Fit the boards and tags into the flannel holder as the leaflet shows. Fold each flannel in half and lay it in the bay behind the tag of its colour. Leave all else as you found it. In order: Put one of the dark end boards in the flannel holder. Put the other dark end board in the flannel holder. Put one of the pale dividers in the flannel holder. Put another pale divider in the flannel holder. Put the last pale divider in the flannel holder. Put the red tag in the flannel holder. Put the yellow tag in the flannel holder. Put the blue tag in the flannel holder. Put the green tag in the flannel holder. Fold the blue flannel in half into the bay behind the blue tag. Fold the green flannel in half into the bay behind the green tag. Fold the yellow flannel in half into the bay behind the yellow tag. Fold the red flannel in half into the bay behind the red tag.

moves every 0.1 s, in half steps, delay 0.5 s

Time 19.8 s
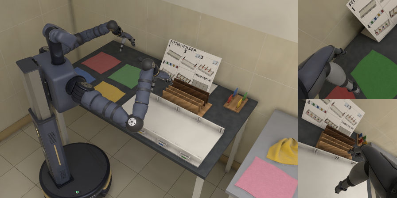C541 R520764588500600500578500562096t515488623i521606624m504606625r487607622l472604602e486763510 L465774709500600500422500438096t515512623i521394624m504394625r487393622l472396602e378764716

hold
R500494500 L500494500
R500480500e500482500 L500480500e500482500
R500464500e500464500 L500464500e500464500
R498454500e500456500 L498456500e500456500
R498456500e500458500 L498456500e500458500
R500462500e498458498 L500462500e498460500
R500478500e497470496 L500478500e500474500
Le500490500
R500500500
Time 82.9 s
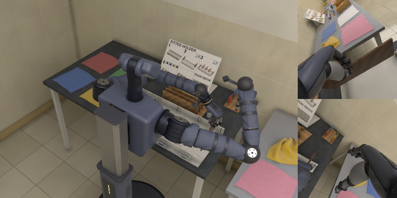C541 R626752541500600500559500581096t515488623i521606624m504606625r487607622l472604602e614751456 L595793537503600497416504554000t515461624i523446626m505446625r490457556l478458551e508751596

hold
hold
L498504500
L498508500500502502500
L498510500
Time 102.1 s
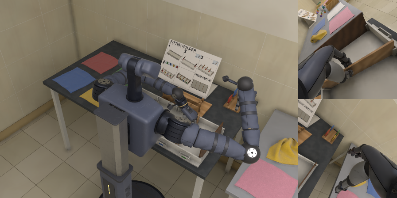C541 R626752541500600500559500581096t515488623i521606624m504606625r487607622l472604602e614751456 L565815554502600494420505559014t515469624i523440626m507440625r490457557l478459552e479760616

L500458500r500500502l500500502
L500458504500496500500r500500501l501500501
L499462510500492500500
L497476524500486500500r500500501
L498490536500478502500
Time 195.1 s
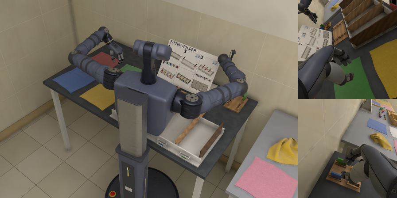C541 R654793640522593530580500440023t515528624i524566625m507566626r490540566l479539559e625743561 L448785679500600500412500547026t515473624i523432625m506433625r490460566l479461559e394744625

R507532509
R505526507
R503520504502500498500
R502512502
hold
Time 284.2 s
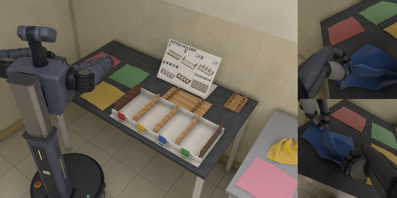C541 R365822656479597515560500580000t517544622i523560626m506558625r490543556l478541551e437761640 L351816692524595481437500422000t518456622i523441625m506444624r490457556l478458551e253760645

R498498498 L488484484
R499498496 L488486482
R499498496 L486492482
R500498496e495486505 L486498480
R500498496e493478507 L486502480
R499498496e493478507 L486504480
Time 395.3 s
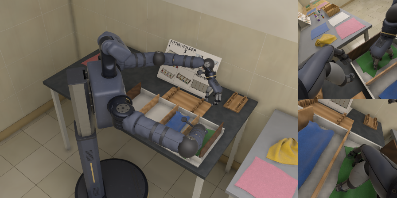C541 R573828550479596518559498580063t514492623i516595626m506544574r490540566l479539560e546743456 L596786579480596481431500572032t515477624i523430625m507430625r490460566l479461559e518749637

Ri499502499
Ri499503499
hold
hold
Rt501500500
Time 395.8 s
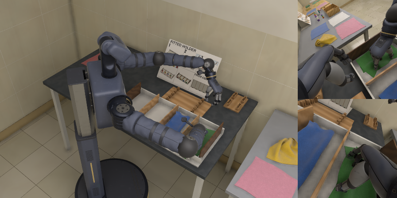C541 R573828549479596519559497581063t515492623i516595626m506544574r490540566l479539560e546743456 L596786579480596481431500572032t515477624i523430625m507430625r490460566l479461559e519749637

hold
Ri499500500
Ri500499500
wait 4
Ri500498500
Ri500498501
Ri500498501
Ri500497501
hold
Ri500498500
hold
Rt501501500i500499500
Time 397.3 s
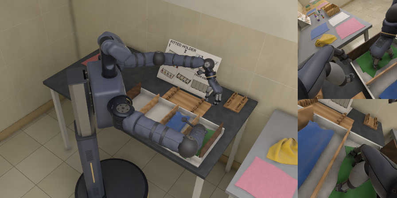C541 R573828549479596518559498581064t515491623i515596626m506544574r490540566l479539560e546743456 L596786579480596481431500572032t515477624i523430625m507430625r490460566l479461559e518749637

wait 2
Rt500501501
Ri500498501
Rt500501500
hold
Ri500499500
Ri500500499
hold
Ri500501500
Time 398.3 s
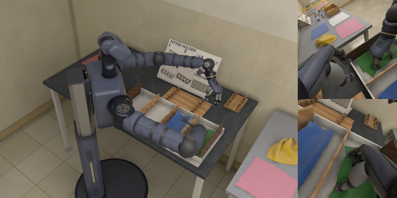C541 R573828550479596518559498581063t516492623i515596626m506544574r490540566l479539560e546743456 L596786579480596481431500572032t515477624i523430625m507430625r490460566l479461559e518749637

hold
Rt499501501i500499501
Ri500499500
Rt499501500
hold
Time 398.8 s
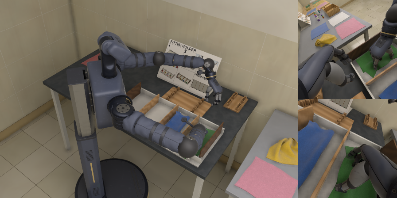C541 R573828549479596518559498581064t516492623i516597625m506544574r490540566l479539560e546743456 L596786579480596481431500572032t515477624i523430625m507430625r490460566l479461559e518749637

Ri499500500
hold
hold
hold
Ri501500500
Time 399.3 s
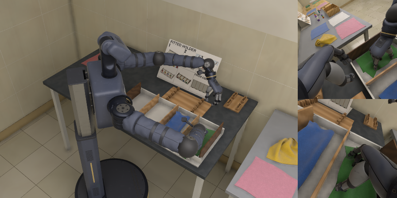C541 R573828550479596518559498580064t516492623i516596626m506544574r490540566l479539560e546743456 L596786579480596481431500572032t515477624i523430625m507430625r490460566l479461559e518749637

hold
R500504500
R498496500
R498490498
R499484496500502498500i499502500
R493480493499504496500t500497501i499507499
R486482486497508496500t500496500i499507498
R480480479495510493500t500497500
R479474475493514491500t500499500i500503499
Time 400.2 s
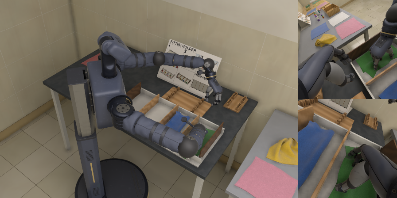C541 R573828549479596518559498581063t515492623i516597626m506544574r490540566l479539560e546742456 L597786579480596481431500572032t515477624i523430625m507430625r490460566l479461559e518749637

R477470471493516491500
R475468471493516491500
R475468471493516489500
R475470471491516489500i500501500
R477472473493516491500
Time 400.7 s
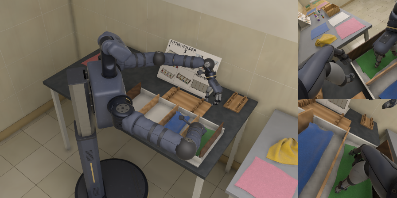C541 R570822546485597516564497576070t515488623i515603624m506544574r490540566l479539560e541741448 L597786579480596481431500572032t515477624i523430625m507430625r490460566l479461559e518749637

R481476477495514493500
R484482482495510493500
R489486489497506496500
R495492493498504498500
R498498498498502500500
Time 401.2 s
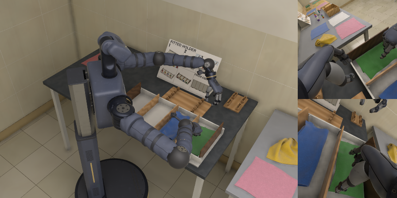C541 R564814538496599512575496566072t515488623i515605624m506544574r490540566l479539560e534742440 L597786579480596481431500572032t515477624i523430625m507430625r490460566l479461559e519749637

hold
hold
hold
hold
hold
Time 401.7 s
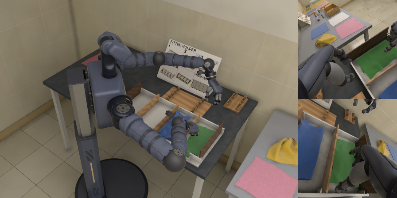C541 R561809533502600508580493559072t515488623i515606624m506544574r490540566l479539560e531741437 L597786579480596481431500572032t515477624i523430625m507430625r490460566l479461559e518749637

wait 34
Ri501500500m500500502
Ri504500500m499502518
Ri506500501m499520540
Ri507501500m500544545
Rm501553530
Rm501540510
Ri501500500m501522500
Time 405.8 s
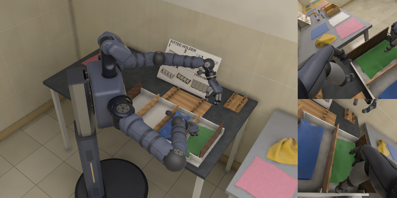C541 R561810533502600508580494559072t515488623i516605624m506544576r490540566l479539560e531741437 L597786579480596481431500572032t515477624i523430625m507430625r490460566l479461559e518749637

hold
hold
Rt500503501i500498501m500499500 Lt500502500i500498500m500498500
Rt500513501i500486501m500490500 L498502500500504500500t500507500i500492500m500493500
Rt500515501i500484501m500487500 L496504498500508498500
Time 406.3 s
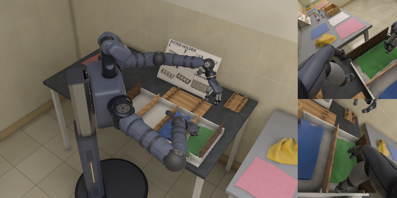C541 R561810533502600508580494559096t515488623i523606624m506600626r490540566l479539560e531741437 L597786579480596481431500572032t515477624i523430625m507430625r490460566l479461559e518749637

Rt500512500i500488500m500487500 L497506496500512496500
R498500500500498500500t500511500i500489500m500488500 L495506493500518496500
Rt500513500i500488500m500488500 L493508491499522496500
Rt500506500i500490500m500488500 L493512491499524494500
Rt500504500m500495500 L491514493501528494500
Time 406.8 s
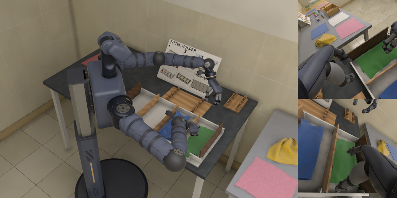C541 R561810533502600508580494559094t515493624i524601625m506602625r490540566l479539560e531741437 L596786579480596481432500573037t515479624i523427625m507427625r490460566l479461559e519749637

Rt500503500i500498500m500496500 L491512491501530494500
R500500500498498498500 L491512489499530492500
Rt500501500i500498500m500499500 L491512489499530492500
R498500500500498500500t500508499i500495499m500496499r500500499l500500499 L489514491499530494500
Rt500503500i500498500m500499500r500501500l501500500 L489514491501530494500
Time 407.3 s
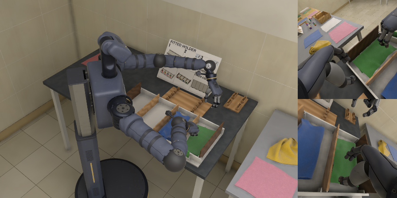C541 R561810533501600508580494560052t515513625i524578625m506580625r490540566l479539560e531741437 L595789577481597485448503585046t515484624i523422625m507423625r490460566l479461559e520751632

R500498500t500499500i500502500r500500501 L491514491501530494500
R500498500500498500500t500497500r500500501 L491512489499530494500e508488469
Rm500501500e504492502 L491512489499528494500e505484472
L491512491501528492500e508486471
L489514491501530492500e509490463
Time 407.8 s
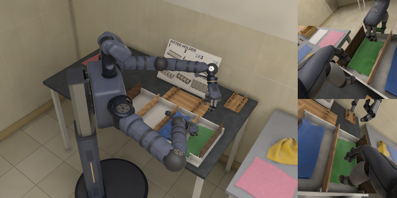C541 R561810533502600507579494561041t515519624i524574625m506576625r490540565l479539559e531741437 L592792575484598489475507597046t515484624i523422625m507423625r490460566l479461559e522752625

L489514491501530494500e508490453
R500500500498498500500 L491512491501530494500
L491512491501530492500
L489512491499526494500e501492440
R498500502 L487512492499522496500e500496454
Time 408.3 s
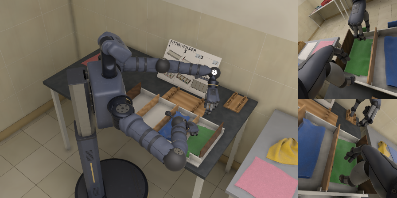C541 R561809533502600507578494562046t515517624i524577625m506577625r490540566l479539560e531740437 L590796572489599493504507600046t515484624i523422625m507423625r490460566l479461559e524749616

L487518488500518496500
R498500500500498500500 L490528487502512498500
L488532482e495524522
R500500500 L486532480
L488528486
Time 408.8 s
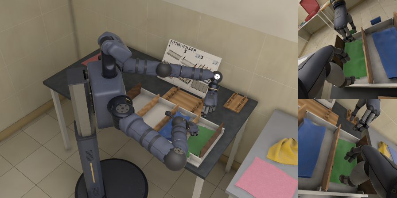C541 R561809533502600506578494563046t515517624i524577625m506577625r490540566l479539560e531740437 L588800570493600495529507595046t515484624i523422625m507423625r490460566l479461559e525747603

L491520489
L495510493
hold
hold
hold
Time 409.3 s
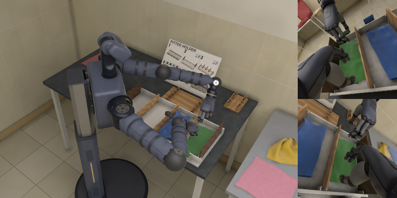C541 R561810533502600506577494563046t515517624i524577625m506577625r490540566l479539560e531740437 L584807565494600496538506592046t515484624i523422625m507423625r490460566l479461559e525752604

hold
hold
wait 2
R500500502 L500500504
R500500504500498498500 L499500506 B500500498
R501500504 L499500506 B500500495
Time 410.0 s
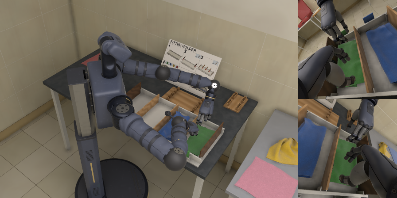C541 R561810533502600506577494563046t515517624i524577625m506577625r490540566l479539560e531740437 L583810564494600496538506592046t515484624i523422625m507423625r490460566l479461559e524754606

R501498506 L499498506500498500500 B500500492
R499498506500498500500 L499498506 B500500490
R501500510 L499500512500498500500 B500500488
R502500516500496500500 L496500518500496500500 B500500485
R501500520500496500500 L497500524500496500500 B500500483
R501500522500496500500 L497500528500494500500 B500500482
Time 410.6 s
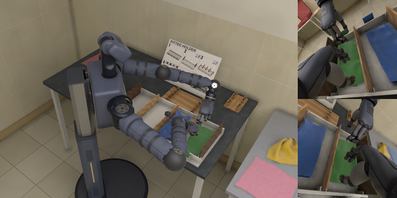C541 R561810533503600506577494563046t515517624i524577625m506577625r490540566l479539560e530740437 L583809564494600496538506592046t515484624i523422625m507423625r490460566l479461559e525754607

R503500525500494500500 L496500530500494500500 B500500481
R502500529500492500500 L494500533498494500500 B500500480
R502500531500492500500 L496500536498492500500 B500500478
R504500533500492500500 L495500540500492500500 B500500478
R504498533500492500500 L495500540500492500500e492500549 B500500477
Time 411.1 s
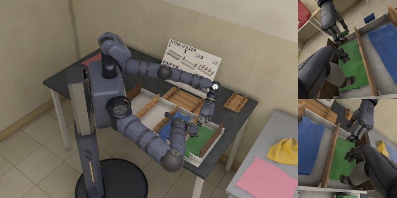C541 R560810530503600506579494561046t515517624i524577625m506577625r490540566l479539560e528740435 L584809561494600496540506591046t515484624i523422625m507423625r490460566l479461559e528756611

R504498535500492500500 L495500542500492500500 B500500477
R503498537502492500500 L495500544500492500500 B500500477
R503500537502492500500 L495500544500490500500 B500500478
R505500537500490500500 L495500544500490502500 B500500478
R504500535500490500500 L495500544500492502500 B500500479
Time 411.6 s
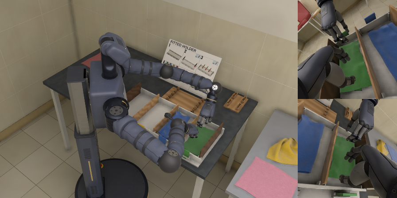C541 R560810529503600506579494561046t515517624i524577625m506577625r490540566l479539560e525740434 L584810559495600496542506591046t515484624i523422625m507423625r490460566l479461559e531758618

R504500533500492500500 L495500542500492500500 B500500481
R504500533500492500500e525494527 L495498540500492500500 B500500482
R504500533500492500500e523494525 L495500538500492500500 B500500483
R502498529500494500500e520498521 L496500534500494500500 B500500485
R503500527500494500500e518500520 L496500532500494500500 B500500488
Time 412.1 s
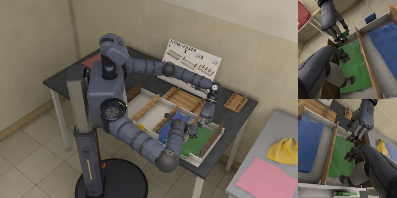C541 R560810529502600506579494561046t515517624i524577625m506577625r490540566l479539560e523740435 L584810559494600496541506591046t515484624i523422625m507423625r490460566l479461559e534759622

R503500523500494500500e516500518 L497500528500494500500 B500500490
R501500520500496500500e512498516 L497500526500496500500 B500500492
R502500516500496498500 L498500520500496500500 B500500494
R500500512 L498500516
R501500510500498500500 L499500512500498500500
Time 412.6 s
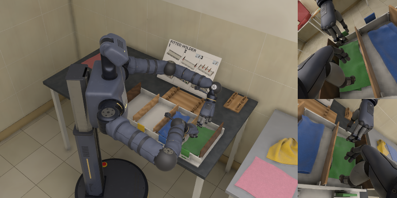C541 R560809530502600506579494561046t515517624i524577625m506577625r490540566l479539560e521739436 L584809560495600496541506591046t515484624i523422625m507423625r490460566l479461559e536760628

R501498510 L499500510500498500500
R499498508500498500500 L499500508
R500500502
hold
hold
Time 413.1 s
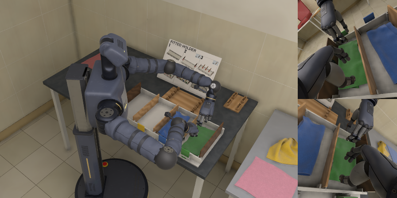C541 R560810532503600506578494563046t515517624i524577625m506577625r490540566l479539560e522739438 L584810563495600496539506592046t515484624i523422625m507423625r490460566l479461559e536760631

hold
hold
R500510502 L498510500
R501520504 L496520500
R501528504 L494530497
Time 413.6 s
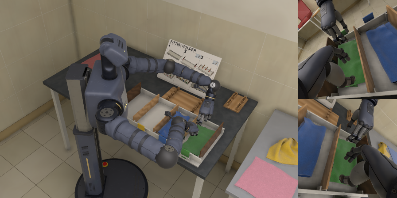C541 R561810533503600506577494563046t515517624i524577625m506577625r490540566l479539560e522739439 L583810564495600496539506592046t515484624i523422625m507423625r490460566l479461559e535760632

R503534504 L494534497
R501536504 L496534498
R500532504 L498532500
R500530502 L498530500
R500528500 L500528500
R500524500 L500524500
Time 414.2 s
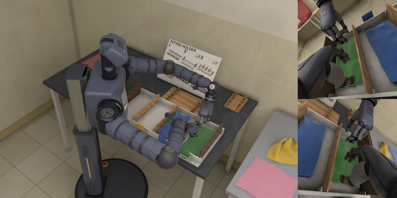C541 R561814534502600506577494563046t515517624i524577625m506577625r490540566l479539560e523743440 L583815563495600496539506592046t515484624i523422625m507423625r490460566l479461559e534763632

R500520500 L500520500
R500516500 L500516500
R500512500 L498512500
R500510500 L498510500
R500510500 L500510500
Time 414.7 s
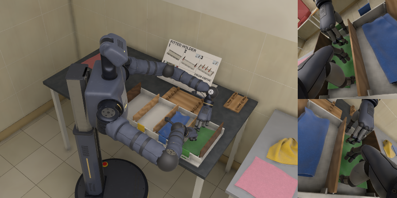C541 R561823534502600506577494563046t515517624i524577625m506577625r490540566l479539560e524749442 L582823563495600496539506592046t515484624i523422625m507423625r490460566l479461559e534767630

R500512500 L500512500
R498514500 L500514500
Lt500500501m499500501
Rm500500501
Rt502499501
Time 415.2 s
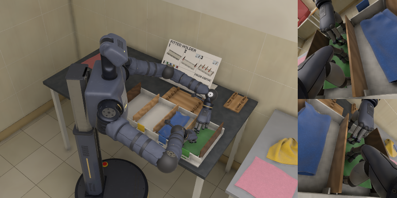C541 R561827534503600506577494563046t515517624i524577625m506577625r490540566l479539560e524751442 L582827563495600496539506592046t515484624i523422625m507423625r490460566l479461559e533769629

hold
Lt500499500m500499500
R502514498t501502500i500499500m500498499 Lt500497500m500501500
R504514500502500500500t502510499i499495500m500495499r500500498l500500498 L500514500t501490499i500504500m500505499r500500498l500500499
Rt502517497i499492499m500492498r500500497 L500514498t501483497i500508499m500508498r500500497l500500497
R504514500t502520497i499492499m500491498r500500497l500500497 L500514496t502480496i500509499m500509498l501500497
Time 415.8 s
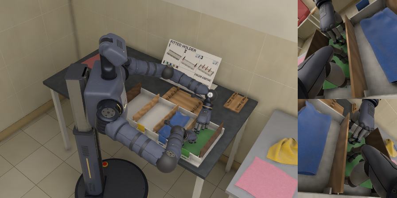C541 R561827534503600506577494563045t514517624i524577625m506577626r490540566l479539560e524752442 L582827563496600496539505592046t515484625i523422625m506423625r490460566l479461559e533769629

R506512503t502516497i500492499m500491498r500500497 L499512496498498504500t501484496i500508499m500509498r500500497
Ri500494499m500492499r500500497l501500497 L498510498t501490498i499506500m500508499r500500497l501499498
R502508500t500505499i500494499m500492499r500500497 L500508500t500494499i499506499m500508499l500500498
R502508500500500500500t499499501i500497500m500495500r500500497l500501498 L500508500500500500500t500498501r500500497l500500498
R502508500t499499501i500498500m500495500r500500497l500500498 Lt500499501m500506500l500500498
R502508500t499496502m500497501l500500498 L500508502t499503501i500501500m500504500r500499497l500499498
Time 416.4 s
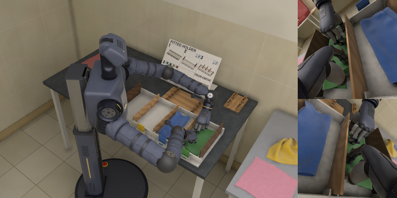C541 R562828535503600507577493564018t516535621i523568624m506569623r490540563l479539557e524752443 L582828562495600495538506592019t516465621i523432624m506431623r490460563l479461556e533770628

R502508500t500498501m500497500r500501498l500501498 L500508502t500500501i500502500m500505500l500499498
R502508500t500497502i500500501m500498501 L500508500t499503501i501501501m500503500r500499498l500499498
R502508500500500500500t500502500i500498500m500496500r499502499 L500508500500500502500t500498500i500503501m499505500r500499499l500499499e502496498
R502508500t500505499i500497500m500495500l500501499 L500508500t500495499i500503500m499506500
R504510500502500500500t500510497i500494499m499494499 L500508500t501492498i500505499m500507499r500499499
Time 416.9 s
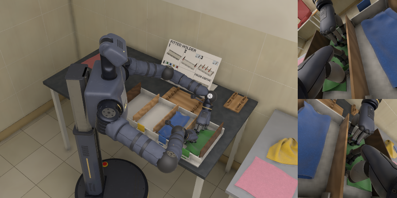C541 R563828536504600507577492564011t516538621i523563624m506565623r490540559l479540553e524753443 L581828561494600494538508592009t516460621i522437623m507435623r490460559l479460553e533770628

Rm499494499r500501499 L500508500r500499499
R502508500t501508498i499494499m500494499 L500508500500500502500t501493497i499505499m500507498r500499499
R502508500500502500500r500501499 L500508500t500492497
R504508500t501509497i499494498m500494499 L498508498500500502500i499505498m499506498
R502508500500500500500t501510497i499493498 Lt501491497i500506498
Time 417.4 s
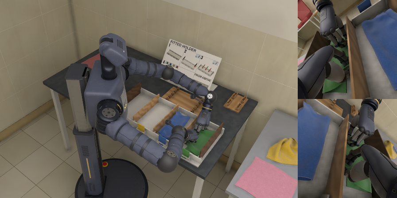C541 R564828537505600508576491564004t516541621i523560624m506560623r490542557l478541551e524753444 L581828560494600493538508592004t516459621i523440624m506440624r490458557l478458551e534769628

R504508500t501510496m499495498 L500508498498500502500m500506499
R504508500500500500500t502511496m499495498 L498508498
R504508500i499493498m500494498 L499508496500500500500t501490496
R504508500 Li499506498m499505498
R504508500t502512496 L498508498t500489496
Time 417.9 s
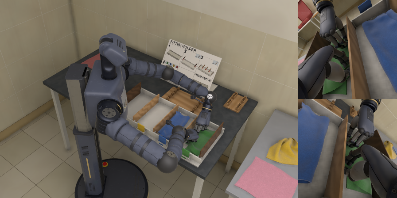C541 R564828537506599509577490563002t515541622i523558624m506556623r490543556l478542551e524754444 L580828559493599492538510592002t516459621i523441624m506443623r490457556l478458551e534770628

Ri499493497
hold
Ri499492497m499494498 L500508498
hold
hold
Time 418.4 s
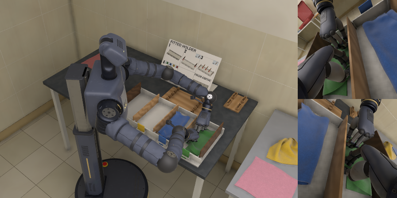C541 R565828538506599509577489563001t515541622i523558625m506555623r490543556l478542551e525754444 L580828559493599491538511592002t516459622i524441624m506444623r490457556l478458551e533770628

hold
Rt502513495
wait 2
R502504498 L500502498
R502498498 L502498498
R504492497 L504492499
R502486496 L504484499
R500482498 L502482498i499507498
R502482498 L502482500
R502482498 L504482499m500506498
R502480496 L506480497
R507476495 L508478497
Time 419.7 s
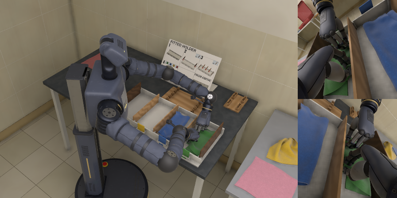C541 R566827537506599509577490563001t515541622i523557625m506556624r490543556l478542551e525752444 L581827558493599492538510592002t516459622i524441624m506444624r490457556l478458551e534769628

R507474493 L509474495t501488496
R507470491 L511468493
R509464489 L513464494m500506497
R511462489e497464492 L513462494i499508498m500507497
R511462489e499464496 L513462494
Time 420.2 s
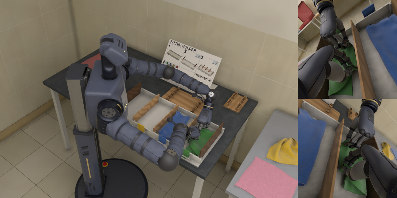C541 R566822537506599509577490563001t515541622i523557625m506556624r490543556l478542551e525749443 L582822558493599492538511592001t516459622i524442624m506444624r490457556l478458551e535767627

R511460489 L513462492t500487495
R509460491 L513460494i498508497e511474489
R507460493 L508458497m499507497
R502458496 L504458499
R498458502m500493497 L498458502
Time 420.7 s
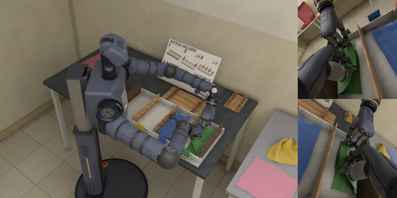C541 R569813534506599509577490563001t515541622i523557625m506556624r490543556l478542551e524742441 L585813556493599492538511592001t517459622i524442625m506444624r490457556l478458551e537763625

R494458503 L493458505
R491458505 L493460507
R491458507 L493458507
R491460507 L491458507
R491460507e496470501 L491460507e498478514
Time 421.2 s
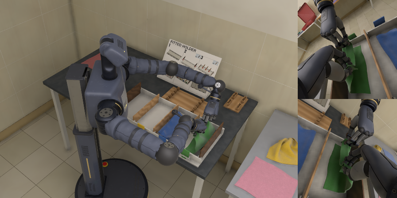C541 R571802532506599509577490563001t515541622i523557625m506556624r490543556l478542551e522733439 L588802555493599492538511592001t516460623i523442625m506444625r490457556l478458551e539757623

R491462507 L493462507
R491464507 L491464507
R489468507 L489468509
R489470509 L489470509
R487472508 L489472509
